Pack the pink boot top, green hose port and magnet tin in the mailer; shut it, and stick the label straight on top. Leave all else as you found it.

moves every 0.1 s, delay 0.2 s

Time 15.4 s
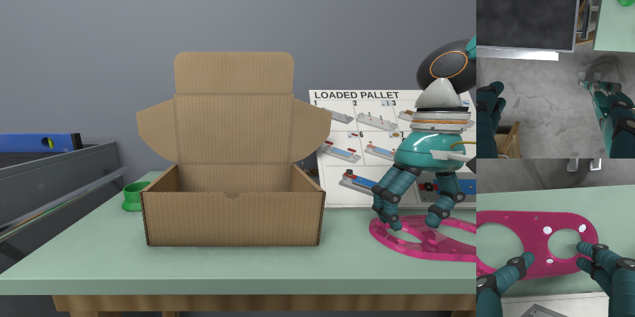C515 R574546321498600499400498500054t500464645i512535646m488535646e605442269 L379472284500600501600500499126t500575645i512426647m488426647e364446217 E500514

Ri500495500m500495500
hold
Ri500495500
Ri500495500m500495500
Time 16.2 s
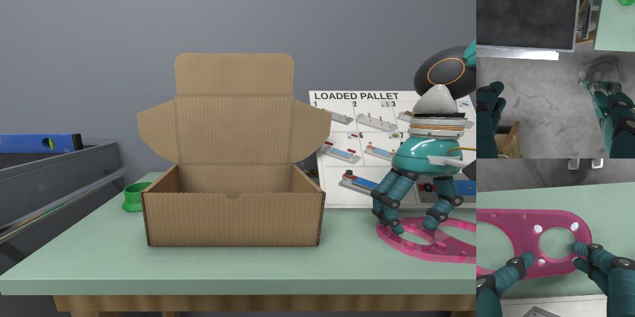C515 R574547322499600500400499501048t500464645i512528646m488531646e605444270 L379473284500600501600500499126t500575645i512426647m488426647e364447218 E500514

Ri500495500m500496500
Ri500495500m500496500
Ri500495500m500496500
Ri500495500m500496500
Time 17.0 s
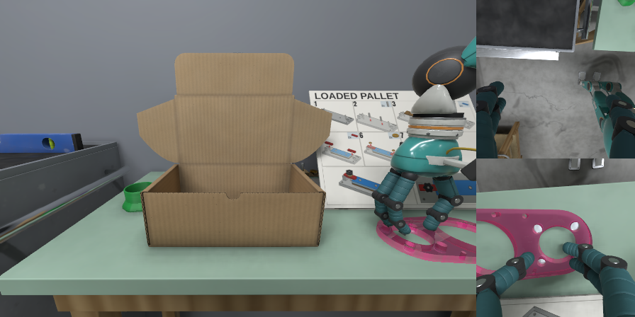C515 R574547322500600500400500501040t500464645i512516646m488526647e605444271 L379473283500600501600500499126t500575645i512426647m488426647e364447218 E500514

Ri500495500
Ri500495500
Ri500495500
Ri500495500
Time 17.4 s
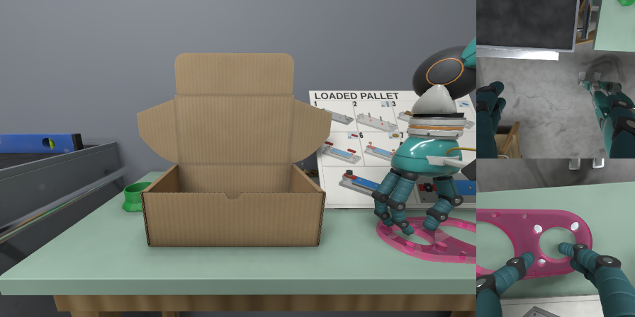C515 R574547322500600500400500501037t500464645i512511647m488526647e605444271 L379473283500600501600500499126t500575645i512426647m488426647e364447218 E500514

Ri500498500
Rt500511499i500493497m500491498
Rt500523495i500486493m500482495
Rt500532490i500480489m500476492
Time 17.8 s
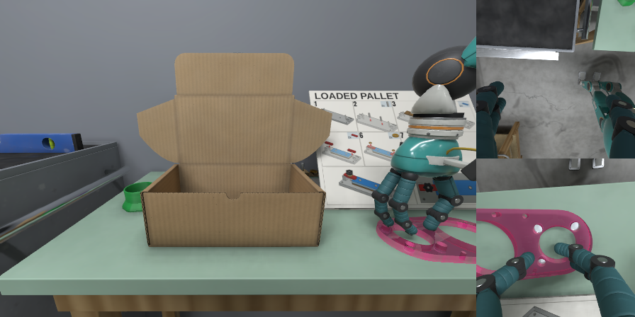C515 R574547322500600500400500501035t500464645i512506647m488526647e605444271 L379473283500600501600500499126t500575645i512426647m488426647e364447218 E500514

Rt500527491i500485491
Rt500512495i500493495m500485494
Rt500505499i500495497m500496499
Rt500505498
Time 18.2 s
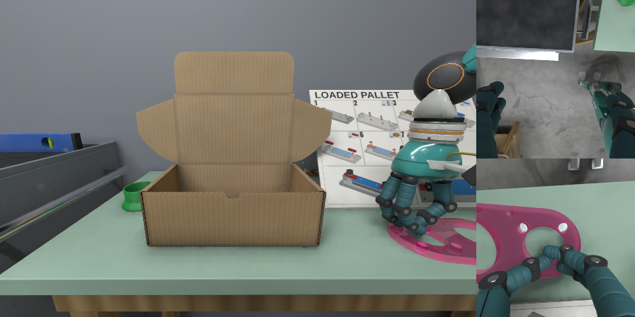C515 R574549321499600500400499500000t500488639i512493640m488506640e605445270 L379472284500600501600500499126t500575645i512426647m488426647e364446217 E500514

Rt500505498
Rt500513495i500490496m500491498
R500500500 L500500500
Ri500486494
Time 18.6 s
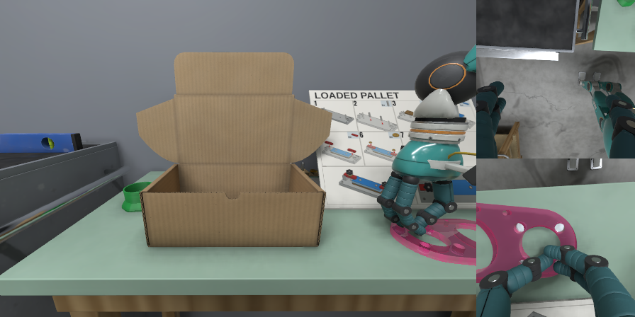C515 R574549321498600500400498500000t500488639i512494640m488504640e605445270 L379472283500600501600500499126t500575645i512426647m488426647e364446217 E500514

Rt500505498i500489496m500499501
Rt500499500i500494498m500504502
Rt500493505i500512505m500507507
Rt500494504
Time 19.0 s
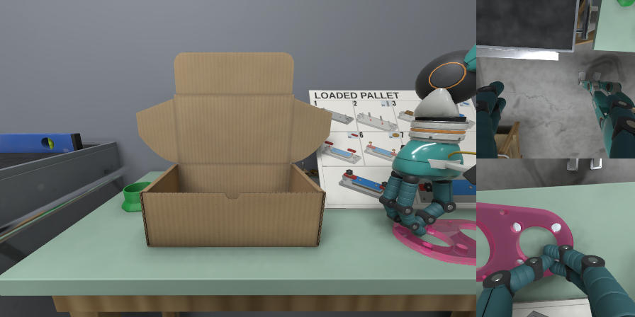C515 R574548321498600500400498500000t500489640i512493642m488499640e605445270 L379472283500600501600500499126t500575645i512426647m488426647e364446217 E500514

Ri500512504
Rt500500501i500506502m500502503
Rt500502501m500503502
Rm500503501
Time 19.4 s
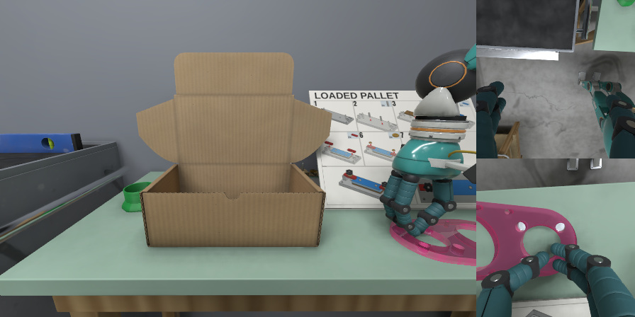C515 R574548322498600500400498500003t500483645i512502646m488503646e605445270 L379472283500600501600500499126t500575645i512426647m488426647e364447217 E500514

R500502500t500500501i500513501m500512501
R500494500t500491500i500521500m500520500e504500497
R500484500t500483500i500530500m500531500e508499493
R504483499t500481500i500529500m500529500e509497491
R508488497500501500500i500517500m500516500e508497491
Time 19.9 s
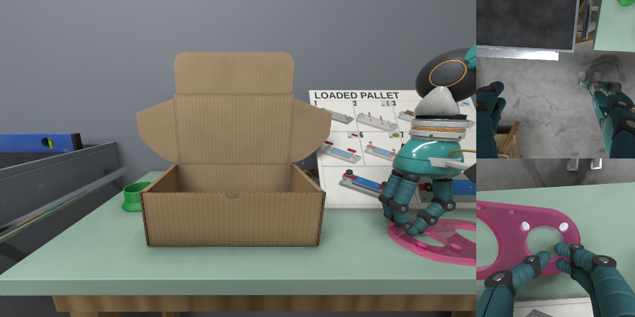C515 R574547321498600500400498500011t500483646i512511646m488512646e606445269 L379472283500600500600500499126t500575645i512426647m488426647e364446217 E500514

R511496496500502500500i500507501
R513499497500502500500m500499501e511503491
R514502496500502500500i500499501e513508491
R514501496500502500500i500499500e512506491
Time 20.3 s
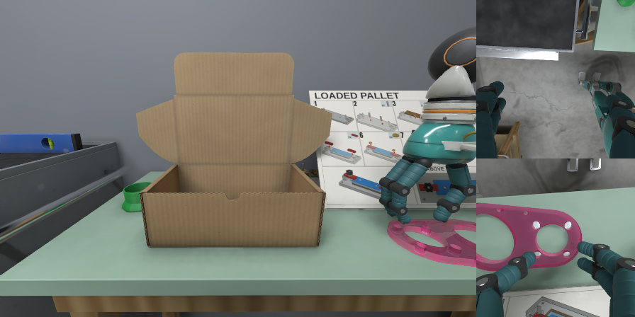C515 R577542321498600500400498502054t500465646i512536646m488536646e610444265 L379472283500600501600500499126t500575645i512426647m488426647e364447217 E500514

R514499496500502500500
R514502495499502500500
R514500496500502500500
R514501496500502500500
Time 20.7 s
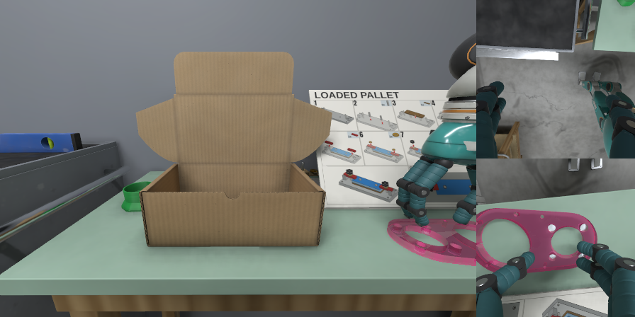C515 R583542319498600500400498505054t500464646i512535647m488535647e615446262 L379472283500600500600500499126t500575645i512426647m488426647e364446217 E500514

R509501497
hold
hold
hold
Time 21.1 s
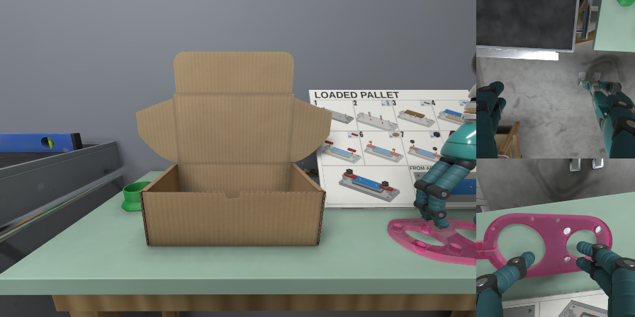C515 R589542317498600500400498507054t500464646i512535647m488535647e618446258 L379472283500600501600500499126t500575645i512426647m488426647e364446217 E500514

hold
R498509500
R497518500
R498518500500501499500
R499513500
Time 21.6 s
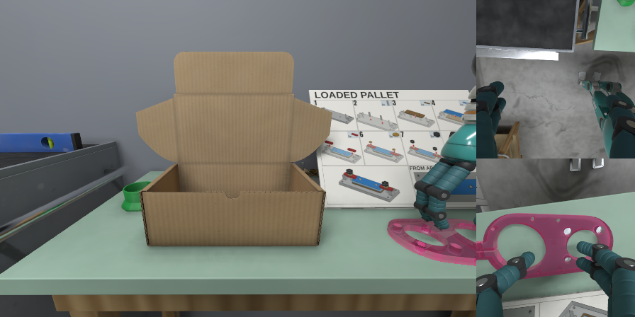C515 R588543317498600500400498507054t500464646i512535647m488535647e618447259 L379472283500600501600500499126t500575645i512426647m488426647e364446217 E500514

R499506499
R500502499
hold
Rt500504500i500495500m500495500
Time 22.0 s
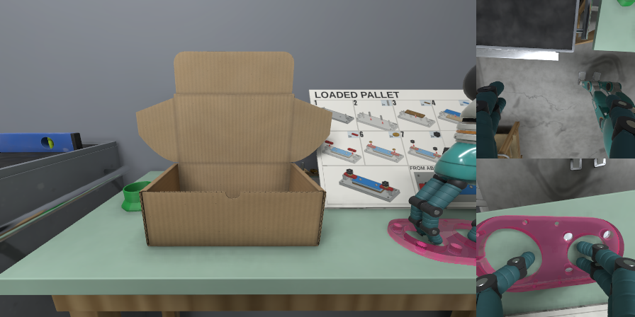C515 R588549317498600500400498508054t500464646i512535647m488535647e617449261 L379472283500600501600500499126t500575645i512426647m488426647e364446217 E500514

Rt500505500
Rt500505500i500495500m500494500
Rt500506500i500494500m500494500
Rt500506500i500494500m500494500
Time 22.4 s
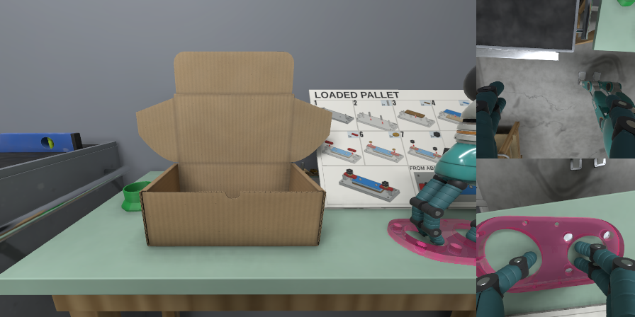C515 R588549317498600500400498508047t500467646i512532647m488531647e617449261 L379472283500600501600500499126t500575645i512426647m488426647e364446217 E500514

Rt500506500i500494500m500494500
Rt500506500i500494500m500494500
Rt500503500i500494500m500494500
Rt500506498i500495498m500495498
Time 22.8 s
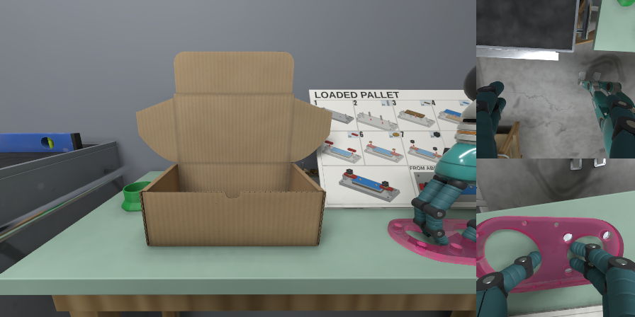C515 R588549317498600500400498508034t500474646i512525647m488525647e617449261 L379472283500600501600500499126t500575645i512426647m488426647e364446217 E500514

Rt500518493i500487495m500486495
Rt500528487i500480492m500479491
Rt500530486i500478492m500477491
Ri500478492m500477491
L500500500
hold
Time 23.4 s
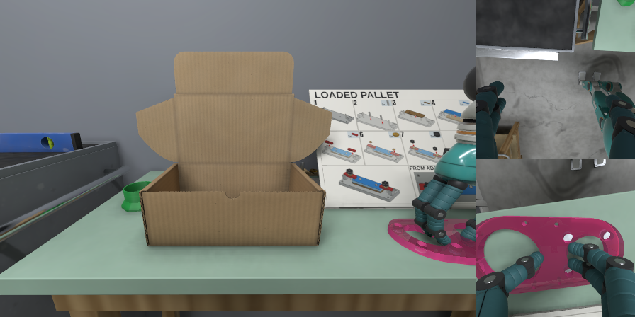C515 R588549317498600500400498508030t500476645i512523646m488523646e617449261 L379472283500600501600500499126t500575645i512426647m488426647e364446217 E500514

hold
R500489500
R500477500
R500465501
R499457500
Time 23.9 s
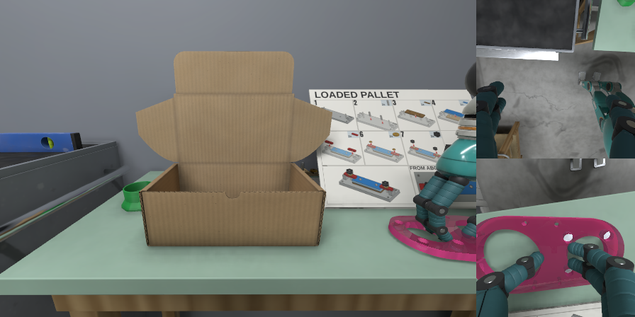C515 R588546317498600500400498508030t500476645i512523646m488523646e617448261 L379472283500600501600500499126t500575645i512426647m488426647e364446217 E500514

R494451501500499500500e500479487
R486452502
R470463505
R455481508
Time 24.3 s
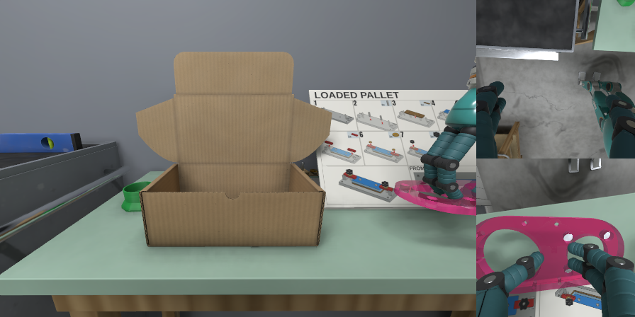C515 R586527317498600501400498507030t500476645i512523646m488523646e618442255 L379472283500600501600500499126t500575645i512426647m488426647e364447217 E500514

R447492510500499499500
R445497510500498499500
R444499509
R446500509500499500500e462495526
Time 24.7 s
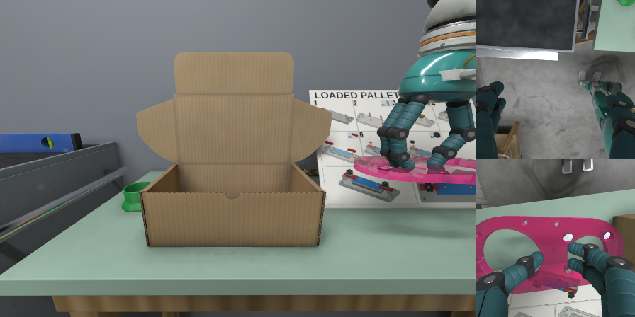C515 R566519321499600501400499506030t500476645i512523646m488523646e610436261 L379472283500600500600500499126t500575645i512426647m488426647e364447217 E500514

R446500509e460496524
R446499509500499500500e460500522
R445499509500498500500e458502520
R444501509
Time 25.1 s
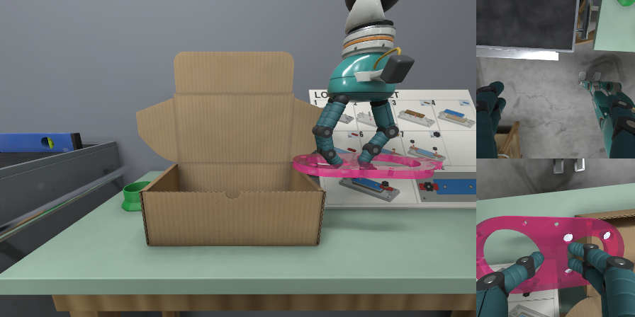C515 R542519325499600500400499505030t500476645i512523646m488523646e593435273 L379472283500600501600500499126t500575645i512426647m488426647e364446217 E500514

R445501510500499500500
R445500510500498500500
R445499509
R447499509501499500500
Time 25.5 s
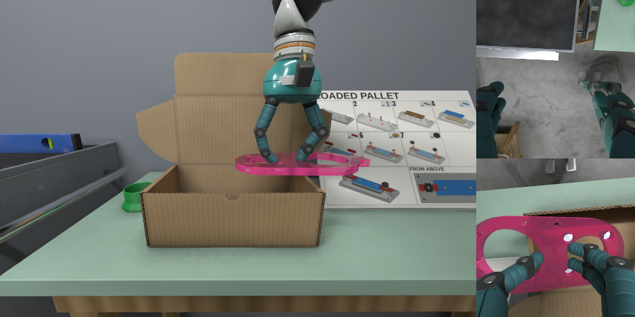C515 R517519329500600500400500502030t500476645i512523646m488523646e574437282 L379472283500600500600500499126t500575645i512426647m488426647e364447217 E500514

R455500508501499500500
R467500506
R482500503
hold
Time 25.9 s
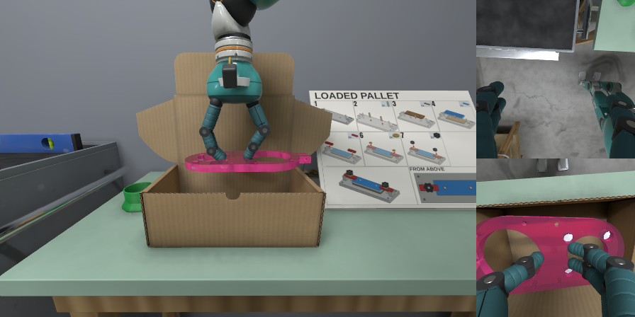C515 R496519333500600500400500501030t500476645i512523646m488523646e553442285 L379472283500600501600500499126t500575645i512426647m488426647e364447217 E500514

hold
R501499500
hold
hold
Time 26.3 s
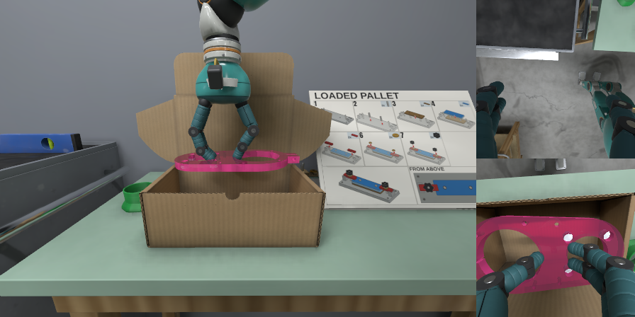C515 R493519333500600500400500501030t500476645i512523646m488523646e549444286 L379472283500600501600500499126t500575645i512426647m488426647e364447217 E500514

R498516501500499500500
R497533503
R498544502
R499544502
R500541500
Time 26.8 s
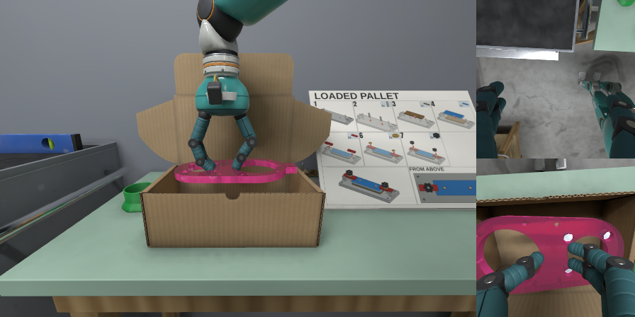C515 R493527334500600500400500500030t500476645i512523646m488523646e547448287 L379472283500600501600500499126t500575645i512426647m488426647e364447217 E500514

R500534500
R500524500
R500518500t500522491i500483494m500482494
R500509500t500508498i500494499m500494499
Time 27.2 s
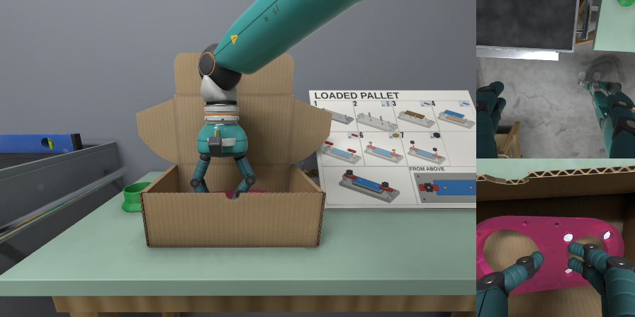C515 R492544334500600500400500500030t500476645i512523646m488523646e545458289 L379472283500600501600500499126t500575645i512426647m488426647e364447217 E500514

Rt500499500i500501500m500501500
Rt500498500i500502500m500502500
Rt500497500i500503500m500503500
Rt500497500i500504500m500504500
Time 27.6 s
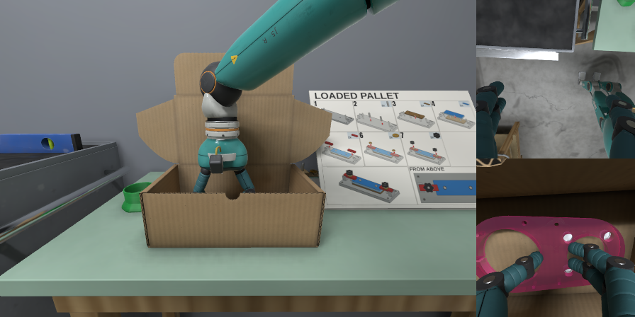C515 R492549334500600500400500500032t500475645i512524646m488524647e545461289 L379472283500600501600500499126t500575645i512426647m488426647e364447217 E500514

Rt500495500i500505500m500506500
Rt500496500i500505500
Ri500503500m500504500
Ri500501500m500501500
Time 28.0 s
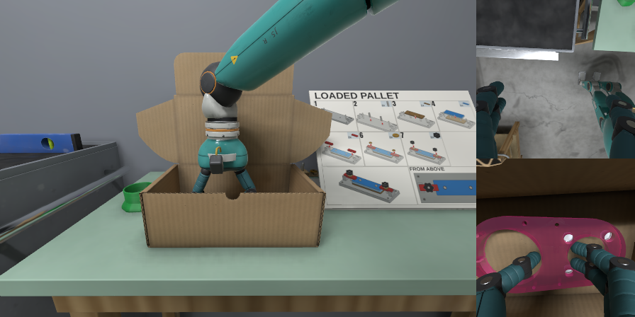C515 R493549334500600500400500500040t500471645i512528646m488528647e545461289 L379472283500600501600500499126t500575645i512426647m488426647e364447217 E500514

hold
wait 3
R500498500
R500490500
R500480500
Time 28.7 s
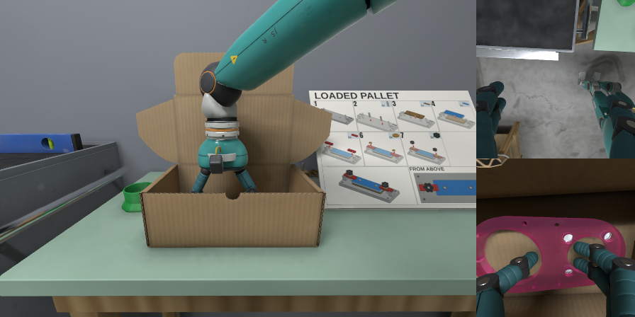C515 R492549334500600500400500500045t500468645i512531646m488531647e545461289 L379472283500600501600500499126t500575645i512426647m488426647e364447217 E500514

R500466500
R500455500
R502447500
R505446499499498500500
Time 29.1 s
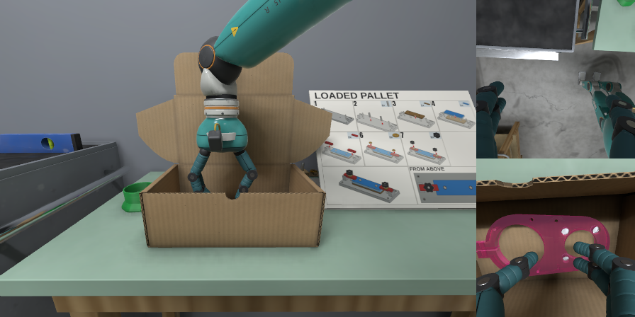C515 R492537334500600501400500500045t500468645i512531646m488531647e546456289 L379472283500600501600500499126t500575645i512426647m488426647e364447217 E500514

R521455497499491500500
R539469494499484500500t500495500i500504500m500504500
R552482493500480500500t500489500i500510500m500510500
R555491492500478500500t500490500e551486490 L502501501500498500500t500496500i500504500m500504500
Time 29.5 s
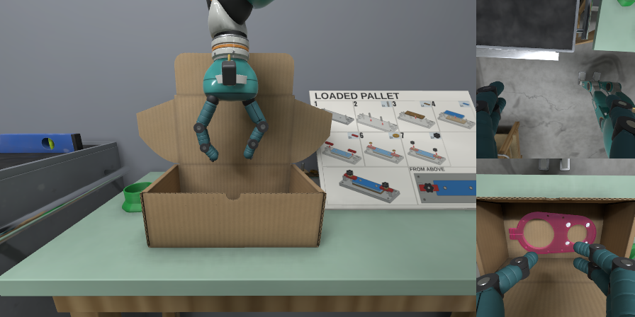C515 R499517333500600500400500491045t500468645i512531646m488531647e552443286 L379473283500600501600500499126t500575645i512426647m488426647e364447217 E500514

R555495492500477500500e550491488 L508507508499490499500t500488500i500512500m500512500
R555497492499478500500e548496486 L515513517498480499500t500488500i500512500m500512500e499515525
R555500494499479500500 L522517525498472499500t500490500i500511500m500511500e501513531
R556503494500479500500 L527519529497467499500t500493500i500511500m500511500e504513534
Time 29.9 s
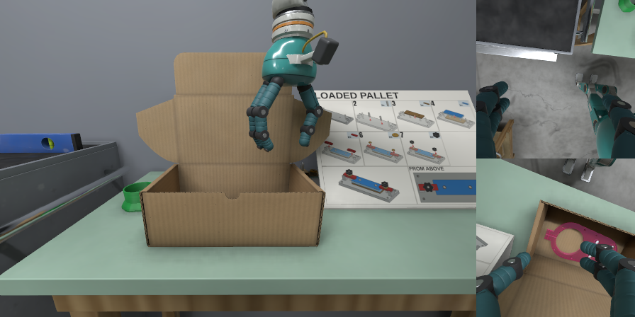C515 R523512329500600501409500458065t500458645i512540646m488540647e574437282 L382475286501600500599499510116t500567646i512434647m488434647e364449220 E500514

R558505494500480500500 L529522530497464498500t500494500i500504500m500504500e506511535
R558507494499481500500 L529523531497463498500t500494500i500504500m500504500e508508532
R557507495500481500500 L528522531497464497500t500501500e509506528
R556509495500481500500 L528523531497464495500t500494501i500510500m500510500
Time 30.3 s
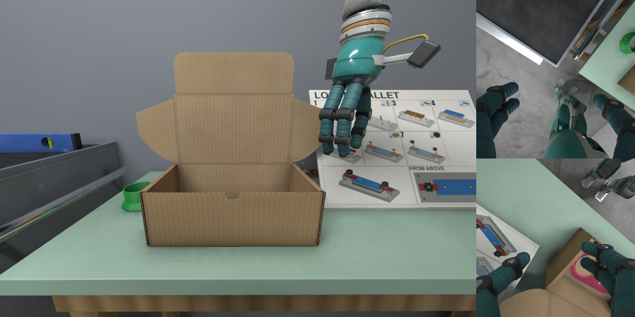C515 R548514326499600500426500433065t500458645i512540646m488540647e595438274 L394483298504600496582499557096t500558646i512444647m488444647e365454234 E500514

R555507496500481500500 L529522531498464494500t500498500i500502500m500502500
R556509496500480500500 L529524530498464493500t500496500i500502500m500502500
R557509496500480500500 L529523531499464492500t500500499i500497500m500497500
R557509495500480500500 L528522530500465491500
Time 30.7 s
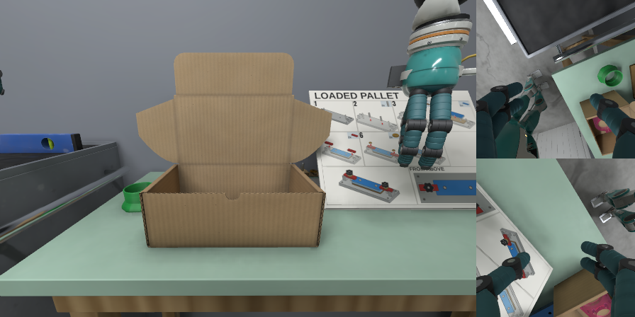C515 R573518324499600500449500414065t500458645i512540646m488540647e610442264 L407493312514599496541497591087t500554646i512449647m488449647e369458247 E500514

R556509495500480500500e518505479 L528522529501465490500
R556508496501480500500 L527523529501465489500
R556508496501481500500 L527525529501467489500
R556509495500481499500 L527526528501469491500
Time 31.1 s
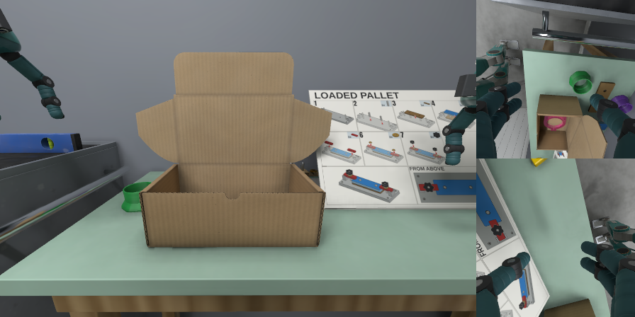C515 R598521322499600500477500403065t500458645i512540646m488540647e621446254 L420503325527596507488496599089t500554646i512447647m488447647e372464254 E500514

R557509496500481499500 L525530526501474493500
R556510496500481500500 L520533523502480494500
R552515496501482500500 L517536520502485496500
R545521497501485500500 L514537518501489498500
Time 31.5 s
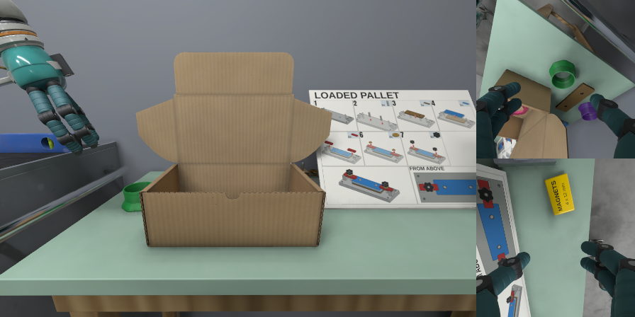C515 R623525320500600500505500400065t500458645i512540646m488540647e626450248 L432515338533592521448499585090t500554646i512447647m488447647e375471259 E500514

R530528498500491500500 L512535516501491498500
R510531500500496500500 L510529513501493499500
R501520500 L506518507501496500500
Re498497501
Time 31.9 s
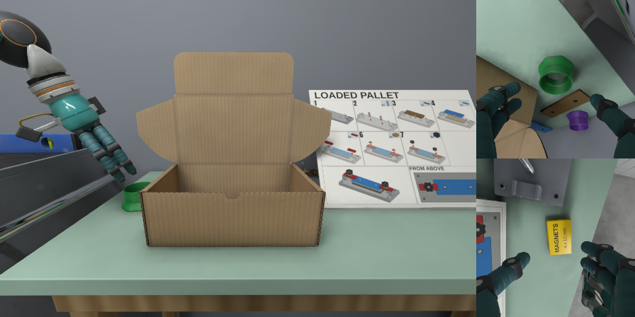C515 R640535318499600499523499403065t500458645i512541646m488541647e628456248 L438531345533590528434500575090t500554646i512447647m488447647e379479263 E500514

R500500499
R499500500
R500502500 L500502500
R501508498 L503509502
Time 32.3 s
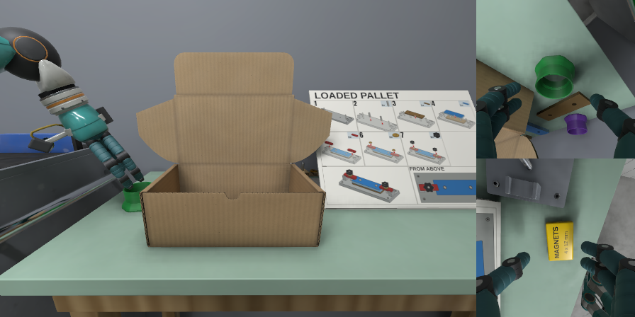C515 R640539318500600500524500403065t500458645i512541646m488541647e627456249 L439533346532590530433500574090t500554646i512447647m488447647e380481265 E500514

R503515495500500499500 L506517504
R503519495 L507520505
R501519498 L507519506
R500516499 L506516505
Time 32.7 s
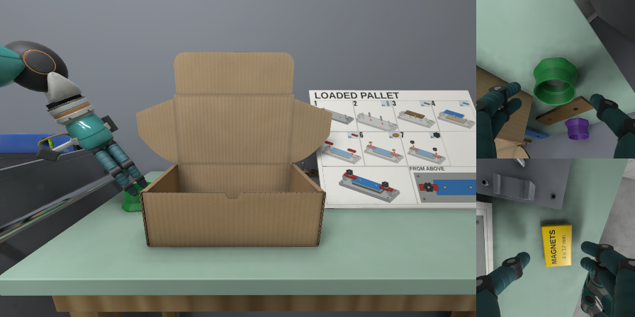C515 R640543317501600499524499403065t500458645i512541646m488541647e628458249 L441538347532590529433500574090t500554646i512447647m488447647e381483266 E500514

R500511500 L504511503
R500506500 L502506502
hold
hold
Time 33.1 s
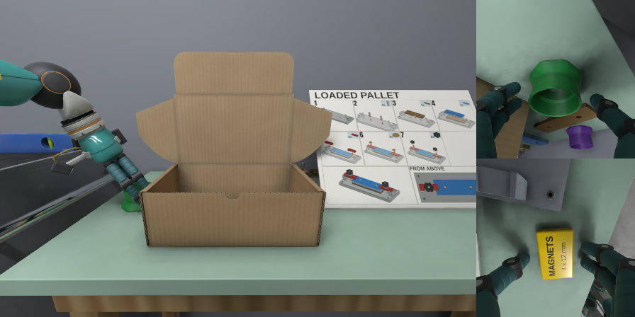C515 R641549317501600499524499403065t500458645i512541646m488541647e628460250 L443544349532590529433500574090t500554646i512447647m488447647e384487268 E500514

Rt500504500i500497500m500497500 Lt500495500i500502500m500502500
Rt500505500i500495500m500495500 Lt500494500i500504500m500504500
Rt500505500
Rt500505500i500495500m500495500 Li500504500m500504500
Rt500505500i500495500m500495500 Li500504500m500504500
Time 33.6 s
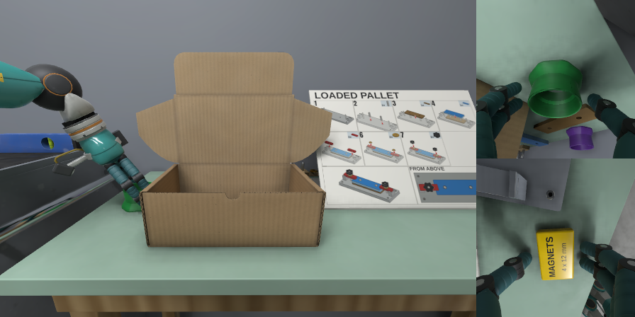C515 R641550317501600500524499403060t500461645i512538646m488538647e628461250 L443545349532590530433500574083t500550646i512449647m488449647e384487268 E500514

Rt500505500i500495500m500495500 Lt500499500i500504500m500504500
Rt500505500i500495500m500495500 Lt500498500i500504500m500504500
Rt500505500i500495500m500495500 Lt500497500i500504500m500504500
Rt500505500i500495500m500495500 Lt500497500i500504500m500504500
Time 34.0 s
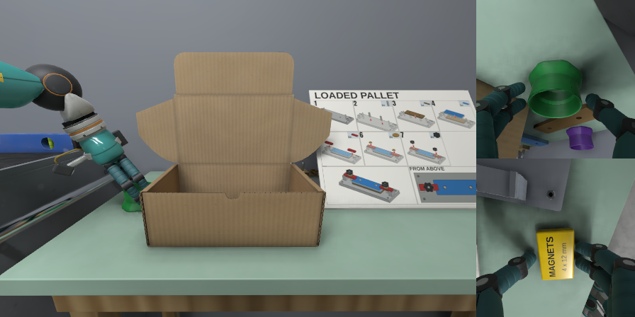C515 R641550317501600500524499403049t500466645i512533646m488533647e628460250 L443545349532590530433500574077t500548646i512454647m488454647e384487268 E500514

Rt500505500i500495500m500495500 Lt500497500i500505500m500505500
Rt500501500i500499500m500499500 Lt500497500i500505500m500505500
Rt500510497i500493498m500492498 Lt500496500i500505500m500505500
Rt500522493i500484496m500484496 Lt500495500i500505500m500505500
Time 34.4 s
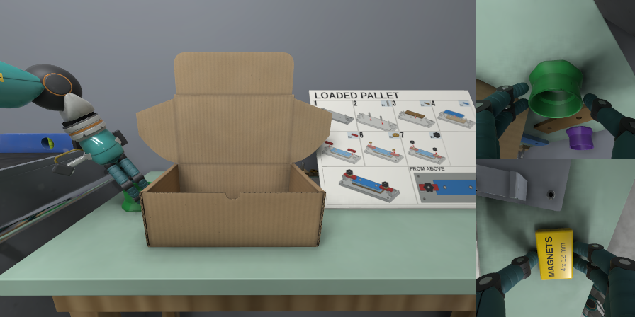C515 R641550317501600500524500403042t500470646i512529647m488529647e628460250 L443545349532590530433500574069t500545646i512458647m488458647e384487268 E500514

Rt500531487i500477492m500477492 Lt500501500i500500499m500505500
Ri500477493 Lt500499500m500501500
Rt500529488i500476492m500476492 Lt500488499i500508499m500508499
Lt500475496i500518498m500516497
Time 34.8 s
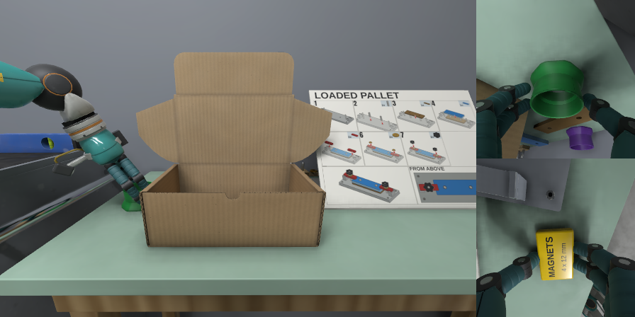C515 R641550317501600500524499403039t500472645i512528646m488528646e628460250 L443545349532590530433500574066t500544646i512460647m488462647e384487268 E500514

Lt500467491i500525495m500524494
Lm500524494
Lt500468491i500526495m500526494
hold
hold
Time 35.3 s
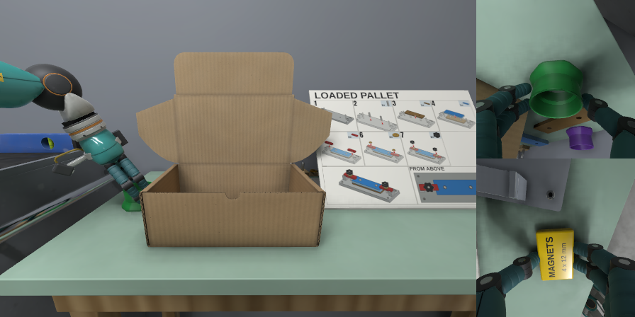C515 R641550317501600500524499403039t500473645i512528646m488528646e628460250 L443545349532590530433500574061t500540645i512461646m488463647e384487268 E500514

R500489500 L497492497
R500477500 L494483494
R500464500 L492477491
R499458500 L492478487
R494453500500501500500 L492477485
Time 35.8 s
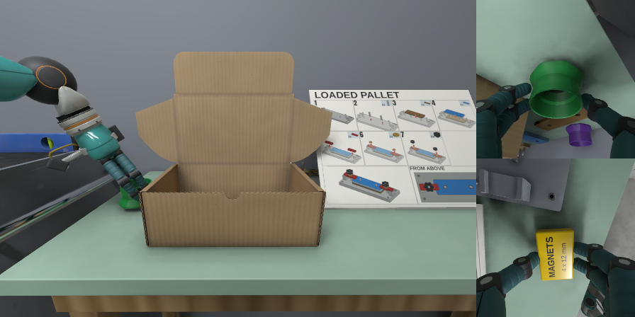C515 R641545317501600500524500403039t500473645i512528646m488528646e628458248 L442541348532590530433499574061t500540645i512461646m488463647e383485266 E500514

R485452501500504500500 L492476483500499499500
R469465503500509500500 L493475481500494499500
R455481504499514500500 L493476480499489500500
R446492505499517500500e493490508 L494478481499483500500
